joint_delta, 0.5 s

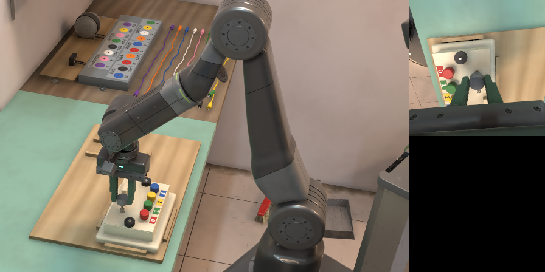R joints -30 29 103 0 48 90, 437 142 109, 0 0 -100, 87 50 0, 27. Torso joints 452. Base. Camera -423 990 1107, 50 -66 -56, -76 -64 8

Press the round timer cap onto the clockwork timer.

R500507503499489501473 B500500500
